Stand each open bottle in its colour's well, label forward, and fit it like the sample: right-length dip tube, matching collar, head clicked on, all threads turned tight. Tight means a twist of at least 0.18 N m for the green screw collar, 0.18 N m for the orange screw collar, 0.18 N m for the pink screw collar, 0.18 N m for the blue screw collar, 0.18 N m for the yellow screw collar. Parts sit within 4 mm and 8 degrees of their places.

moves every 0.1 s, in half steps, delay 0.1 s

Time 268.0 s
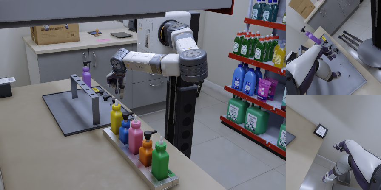C524 R374585682500600500410500456096t515488623i521606624m504606625r487607622l472604602e444571751 L472641570500600500530500405048t515485625i524422625m506422625r490460566l479461560e539584495

L442526595500502500500e373524518
L441526594
L440526589
L443528587
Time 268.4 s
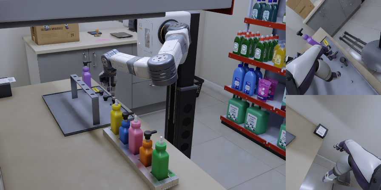C524 R374586682500600500410500456096t515488623i521606624m504606625r487607622l472604602e444571751 L460646590501600500529499404048t515485625i524422625m506422625r490460566l479461560e513590501

L455528571
L468526549501502502500
L484516524
hold
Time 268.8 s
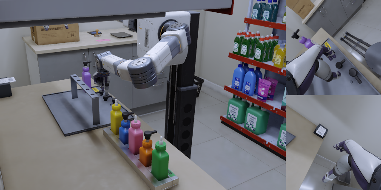C524 R374586682500600500410500456096t515488623i521606624m504606625r487607622l472604602e444571751 L453651601501600500529500404048t515485625i524422625m506422625r490460566l479461560e500595508

L499500498
hold
L500502500t500493500i500506500m500506500
L502516499498496501500t500487500i500512500m500512500
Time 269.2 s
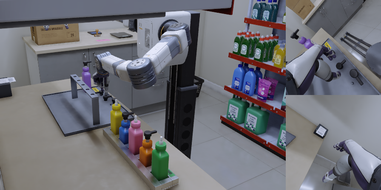C524 R374585682500600500410500456096t515488623i521606624m504606625r487607622l472604602e444571751 L453651601500600500529500404045t515483625i524423625m506423625r490460566l479461560e500595508

L500528497498494501500t500488500i500512500m500512500
L500534497t500488500i500512500m500512500e504514502
L499532498t500495499i500503499m500503499e501510502
L500520500t500497500i500501500m500504500
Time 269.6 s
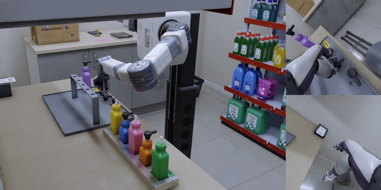C524 R374585682500600500410500456096t515488623i521606624m504606625r487607622l472604602e444571751 L452657601499600500531500405020t515471625i524436626m506437625r490460566l479461560e501597509

Lt501493498i499505499m500503499r500500499
Lt502485496i498510498m500508498r500500497l500500498
Lt502478492i498513496m500510495l501500497
L500498500t502478492r500500497
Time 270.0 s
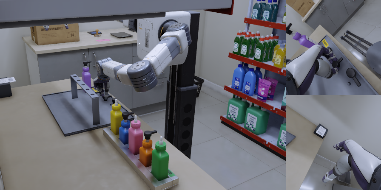C524 R374585682500600500410500456096t515488623i521606624m504606625r487607622l472604602e444571751 L453658601499600500531500405018t515470624i524436626m506438625r490460563l479461557e501598509

L502480496r500500497l501499497
L502458487r500500497
L510446457r500500497l500500498
L519446425r500499497l500500498
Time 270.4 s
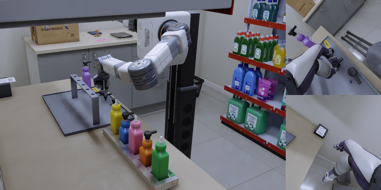C524 R374586682500600500410500456096t515488623i521606624m504606625r487607622l472604602e444571751 L453652597499600499531500405017t515469624i524436626m506437625r490460560l479460555e504594506

L525448404
L528450399500498500500r500499498l500499498
L526450398
L526452398t503480493i498513496r500499498l500499498e592460475
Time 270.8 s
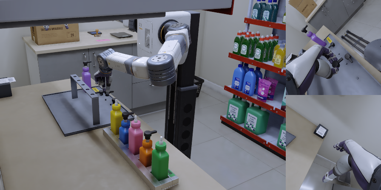C524 R374585682500600500410500456096t515488623i521606624m504606625r487607622l472604602e444571751 L459640574499600500532500405017t515469624i524436626m506437625r490459558l479459552e523586498

L526452398
L526452398
L527452400t503479493m499509497r499499499l500499500
L527452397
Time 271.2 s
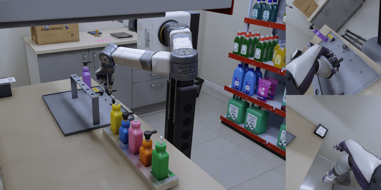C524 R374585682500600500410500456096t515488623i521606624m504606625r487607622l472604602e444572751 L464631556499600500532500405017t515469624i525437626m506438625r490458556l478459551e541580495

L526452398499498498500
L524454400
L526452398
L526452398500500500500e541480504
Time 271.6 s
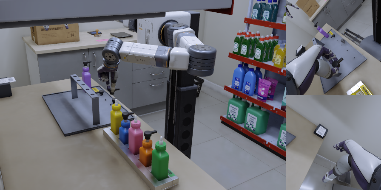C524 R374585682500600500410500456096t515488623i521606624m504606625r487607622l472604602e444572751 L470620533499600500533500406017t515469624i525436626m505438625r490457556l478458551e554577496

L526454398
L525462401
L521484421499498498500
L514506443
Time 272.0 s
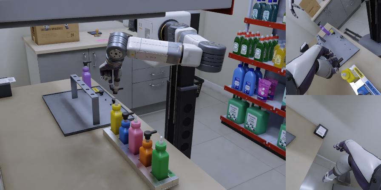C524 R374585682500600500410500456096t515488623i521606624m504606625r487607622l472604602e444571751 L475614516498600500533501406017t515469624i525436626m505438625r490457556l478458551e560575497

L506512471
hold
hold
hold
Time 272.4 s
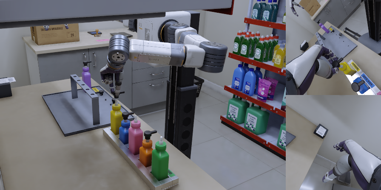C524 R374586682500600500410500456096t515488623i521606624m504606625r487607622l472604602e444571751 L476615512499600500534500406017t515469624i525436626m505438625r490457556l478458551e560575497

L500500500
hold
L499506498500496500500
L497510500500492500500
L498516501500492500500
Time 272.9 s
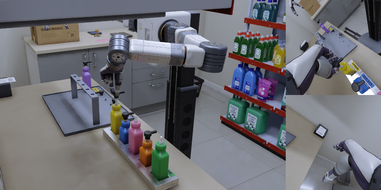C524 R374585682500600500410500456096t515488623i521606624m504606625r487607622l472604602e444571751 L475616512499600499535500406017t515469624i525436626m505438625r490457556l478458551e561575497

L500518500t504479493i497514495m501508497r500499500
L500514500
hold
hold
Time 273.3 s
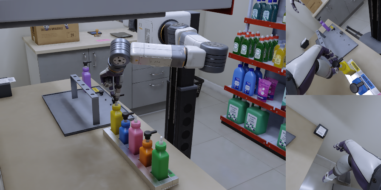C524 R374585682500600500410500456096t515488623i521606624m504606625r487607622l472604602e444571751 L475618512499600499538500407017t515470624i525437625m506438625r490457556l478458551e561575497

L500508500t505470487i496518493m499513494
L502514499t505465484i496521492m499515493
L502518499t505464483
L500520497i496522491
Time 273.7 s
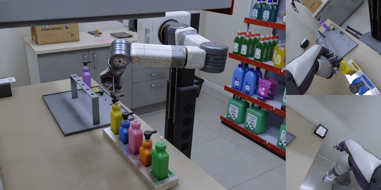C524 R374585682500600500410500456096t515488623i521606624m504606625r487607622l472604602e444571751 L475619512498600499538500407016t515469624i525437626m506439625r490457556l478458551e562576497

L500516497
hold
hold
L502520496500502500500
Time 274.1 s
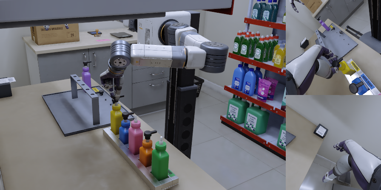C524 R374586682500600500410500456096t515488623i521606624m504606625r487607622l472604602e444571751 L475620512498600499538500407016t515468624i524436626m506439625r490457556l478458551e562576497

L500528494
L502532493499502498500
L502530493t504465483i497520492m500517492
L502530493
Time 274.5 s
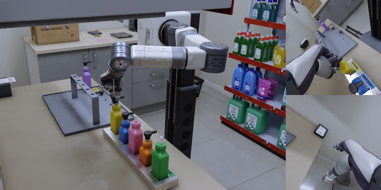C524 R375585683500600500410500456096t515488623i521606624m504606625r487607622l472604602e444571751 L475621512497600499537500407016t515468624i524436625m506439624r490457556l478458551e562576497

hold
hold
hold
L503514497t503473489i497515495m498512494
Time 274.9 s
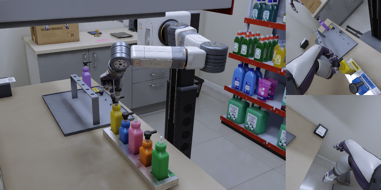C524 R374586683500600500410500456096t515488623i521606624m504606625r487607622l472604602e444571751 L475621512497600499537500407016t515469624i525437625m508439624r490457556l478458551e562576497

L501496502500502497500t501490498i499505499m499505499
L498472501500506497500t500501500i500499500m500499500
L498450507502514499500t500503500i500497500m501497500
L496454538500532500500t500504499i500495499m501495499
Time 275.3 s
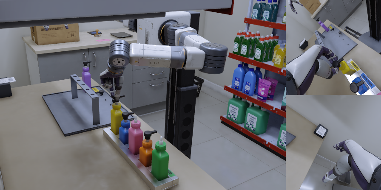C524 R374585681500600500410500456096t515488623i521606624m504606625r487607622l472604602e444571751 L475615513499600500531500405022t515472624i526434625m507436625r490457556l478458551e560576497

L492476570500550500500t500515500i500484500m500484500r500502503l501502502
L486508591500556500500i498487500r500501503l500501503e440498489
L485532595500552500500t500509500i498493500m499491500r500502506l500502505
L486544594500546500500t500502500m499498500r500500504
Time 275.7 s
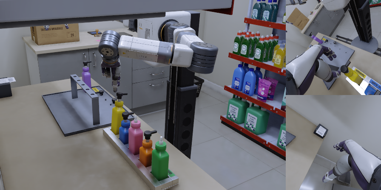C524 R374586682500600500410500456096t515488623i521606624m504606625r487607622l472604602e444571751 L473617531498600499494499400049t515485624i524421625m507422625r490459561l478460555e549575495

L489546597502544499500r500500504
L490546599502544499500r500500502l501500502
L487548598500544500500r500500502
L486548597500544500500r500500502l501500502e406522513
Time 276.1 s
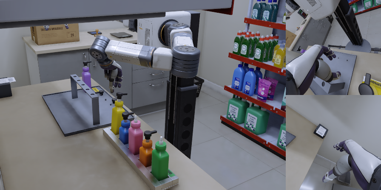C524 R374585682500600500410500456096t515488623i521606624m504606625r487607622l472604602e444571751 L470627551499600500463499407048t515485624i524422625m506422625r490459564l479461558e533580495

L487548598500546500500e398518520
L487546598500546500500r500501501l500500501
L488544596500544500500r500501501
L487546598502544499500
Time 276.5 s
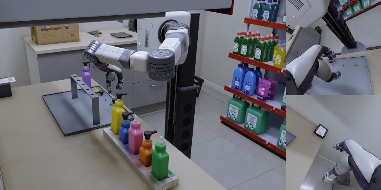C524 R374585682500600500410500456096t515488623i521606624m504606625r487607622l472604602e444571751 L468635569499600500438499421048t515485624i524422625m506422625r490459566l478461559e512585501

L487546598502544499500
L488550593500546500500e398532565
L490552586500544500500e406530571
L493550562500538500500e432528559
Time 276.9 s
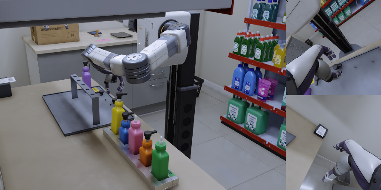C524 R374585682500600500410500456096t515488623i521606624m504606625r487607622l472604602e444571751 L466645588500600500416500445048t515485624i524422625m506422625r490460566l478461559e491592513

L496546538501528502500e459524541
L498528513501514502500
hold
hold
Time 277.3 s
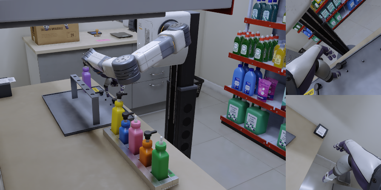C524 R374585682500600500410500456096t515488623i521606624m504606625r487607622l472604602e444571751 L465652593500600500410500457048t515485624i524422625m506422625r490460566l478461559e485595519

L500500500500500500500
Lt500494500i500506500m500505500
L498514501500492500500t500488500i500512500m500511500
L500528500500486500500t500489500i500511500m500511500
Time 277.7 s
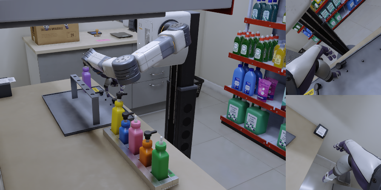C524 R374585682500600500410500456096t515488623i521606624m504606625r487607622l472604602e444571751 L465652593500600500411500455037t515480624i524428625m506427625r490460566l478461559e486596519

L500534500500482500500t500490500i500511500m500511500
L500530500500484500500t500492500i500504500m500504500
L500518500t500498500i500505500m500504500
L501508502t500498499i499502499m500501499
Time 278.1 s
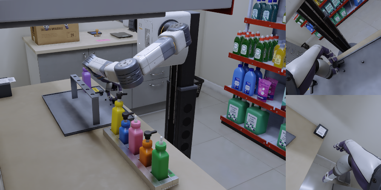C524 R374585682500600500410500456096t515488623i521606624m504606625r487607622l472604602e444571751 L465658593500600500416500446021t515472625i524436626m506436625r490460566l478461559e488599518

Lt501490497i499506498m500505498r500500498l501500498
Lt502481494i498508497m499508497r500500497
L500498500500498500500t502480493i498509497m499508497r500500497l501500497
L500480500i498510497m500509497r500500497
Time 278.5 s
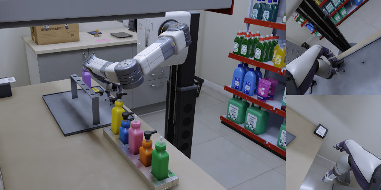C524 R374586682500600500410500456096t515488623i521606624m504606625r487607622l472604602e444571751 L465658593500600500416500446018t516470624i523437625m506437624r490460563l479461557e488599518

L502458496500494500500t501481494m500509497r500500497l501500498
L513438478500480500500r500500497l500500498
L527432455500466500500r500500497l500500498e564456439
L540438431500458500500e596458427
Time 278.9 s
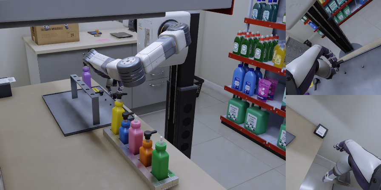C524 R374586682500600500410500456096t515488623i521606624m504606625r487607622l472604602e444571751 L468646587500600500426500432018t515470624i523437625m506437625r490460559l479461554e494593511

L550452417500458500500r500499497l500499498e618466429
L553466412500460500500e629470438
L550470409500462500500
L545472405500462500500r500499499l500499499
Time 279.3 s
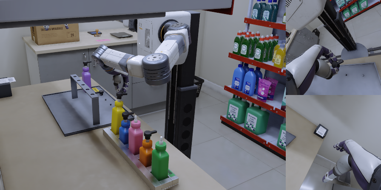C524 R374586682500600500410500456096t515488623i521606624m504606625r487607622l472604602e444572751 L479638568499600500448500414018t515470624i523437625m506437625r490459557l478460552e521586498

L542470405500462500500
L541472401500462497500
L537472399500462497500r499499499l500499499
L534472399499462498500
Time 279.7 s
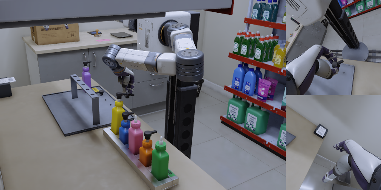C524 R374585682500600500410500456096t515488623i521606624m504606625r487607622l472604602e444571751 L486633551500600500470500404018t515470624i523437625m506437625r490458556l478458551e548581495

L530472400500462500500
L526472398500462500500
L524472397499462498500
L521470397499462498500
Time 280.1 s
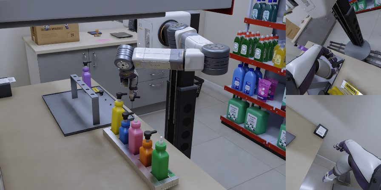C524 R374585682500600500410500456096t515488623i521606624m504606625r487607622l472604602e444571751 L493626527500600500501500400018t515470624i523437625m506437625r490458556l478458551e568576499

L519472396499464498500
L514472398498464501500
L511472397498462501500
L508472393499462498500
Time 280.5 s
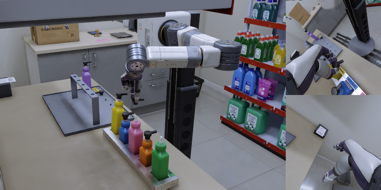C524 R374585682500600500410500456096t515488623i521606624m504606625r487607622l472604602e444571751 L495621508499600500524500403018t515470624i523437625m506437625r490458556l478458551e576574502

L503472394499462498500
L499474395500462500500
L497476399500464500500t500482494r500499500
L499486419499468498500
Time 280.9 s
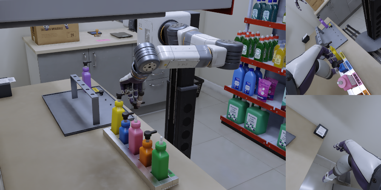C524 R374585682500600500410500456096t515488623i521606624m504606625r487607622l472604602e444571751 L496615487499600501549501413018t515470624i523437625m506437625r490458556l478458551e575574502

L499496440497474500500
L499504469497486500500
L499502490
hold
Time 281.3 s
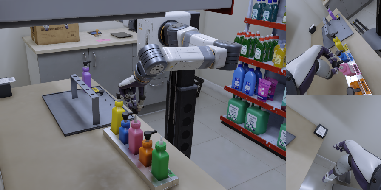C524 R374585682500600500410500456096t515488623i521606624m504606625r487607622l472604602e444571751 L496615478500600500559500420018t515470624i523437625m506437625r490457556l478458551e573574501

hold
hold
L502508499
L503514497501502502500
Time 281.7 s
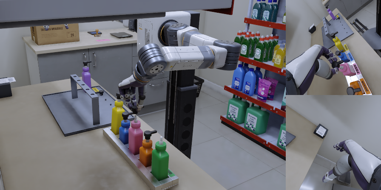C524 R374585682500600500410500456096t515488623i521606624m504606625r487607622l472604602e444571751 L496615478500600499559500419018t515470624i523437625m506437625r490457556l478458551e574574501

L503518497
L502516499
L500510500
hold
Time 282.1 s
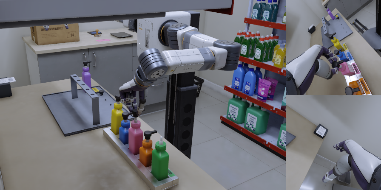C524 R374585682500600500410500456096t515488623i521606624m504606625r487607622l472604602e444571751 L496618478499600500559501419018t514470624i523437625m506437625r490457556l478458551e574574501

L500504500
hold
hold
hold
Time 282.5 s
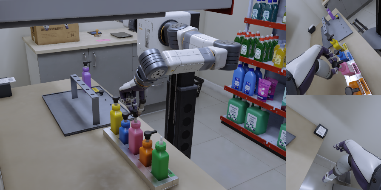C524 R374585682500600500410500456096t515488623i521606624m504606625r487607622l472604602e444571751 L496618478499600500559501419018t514470624i523437625m506437625r490457556l478458551e574574501

L502508499t503472489i498515495m500514493
L502514499t504467486i498517494m500517492
L500518497t504466485i497518493m499518491
L500522497m499518492
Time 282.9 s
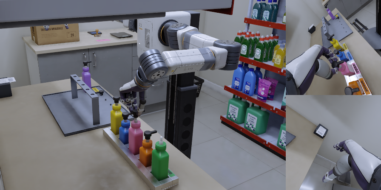C524 R374585682500600500410500456096t515488623i521606624m504606625r487607622l472604602e444571751 L496619478498600500559501419017t514470624i524439625m506438624r490457556l478458551e574574501

Li497517494
hold
hold
hold
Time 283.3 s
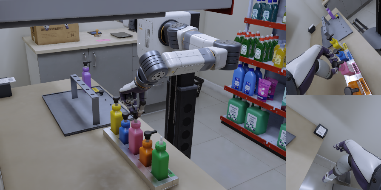C524 R374586682500600500410500456096t515488623i521606624m504606625r487607622l472604602e444571751 L496620478498600500559501419017t514470624i525439625m508438624r490457556l478458551e574574501

Lt505465484m497517492
hold
L500516497500496497500
L500518497500490497500
